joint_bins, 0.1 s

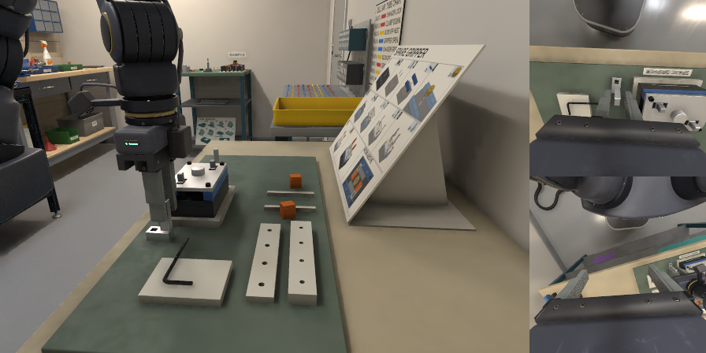R joints -48 -4 -9 113 -16 84 43, 274 -121 320, 0 0 -100, 0 100 0, 110. L joints -7 38 1 112 -34 38 46, 424 154 58, 0 0 -100, -17 98 0, 24. Torso joints 535. Base. Camera 693 -208 266, -29 89 -36, 95 31 -1

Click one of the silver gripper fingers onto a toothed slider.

128 128 128 128 128 128 128 255 128 128 128 128 128 128 128 1 128 128 128 128
